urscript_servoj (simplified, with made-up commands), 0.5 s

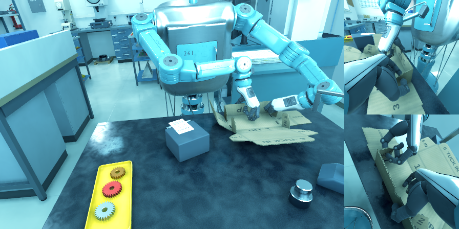R joints 72 -11 -90 80 45 -85 72, 386 147 15, -32 -11 -94, 89 31 -33, 36, tips 15 10 113, 15 79 113, 6 43 75. L joints 58 37 -55 60 105 -107 -62, 402 263 25, -66 5 -75, 8 100 0, 1, tips 19 -33 106, 19 -53 108, 7 -45 62. Torso joints 245. Base. Camera 1129 -250 477, -87 9 -48, 15 99 -8
right: servoj([1.2481, -0.1857, -1.5625, 1.4049, 0.7780, -1.4921, 1.2644])
right: rq_move(159)
right: set_thumb([0.015, 0.010, 0.113])
right: set_index([0.015, 0.079, 0.113])
right: set_middle([0.006, 0.043, 0.075])
left: servoj([1.0180, 0.6519, -0.9568, 1.0469, 1.8342, -1.8690, -1.0789])
left: rq_move(252)
left: set_thumb([0.019, -0.033, 0.106])
left: set_index([0.019, -0.053, 0.108])
left: set_middle([0.007, -0.045, 0.062])
set_torso([0.245])
set_base([0.000, 0.000, 0.0000])

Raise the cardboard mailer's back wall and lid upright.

right: servoj([1.2378, -0.1912, -1.5681, 1.3711, 0.7915, -1.4782, 1.2413])
right: rq_move(150)
right: set_thumb([0.014, 0.015, 0.113])
right: set_index([0.016, 0.097, 0.117])
left: servoj([1.0613, 0.7244, -0.9791, 1.0906, 1.9658, -1.8465, -0.9732])
left: rq_move(206)
left: set_thumb([0.017, -0.024, 0.107])
left: set_index([0.017, -0.070, 0.108])
left: set_middle([0.007, -0.044, 0.072])
set_base([0.000, 0.000, -0.0004])
